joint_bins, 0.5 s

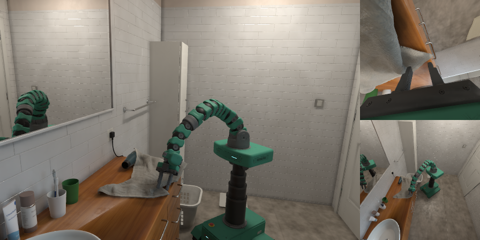R joints 23 20 -25 14 59 10 -49, 788 190 219, 49 34 -81, -56 83 1, 40. Torso joints 271. Camera 1345 1153 799, -55 -81 -20, -83 55 3

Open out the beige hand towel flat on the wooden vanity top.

129 130 128 128 126 127 127 93 128
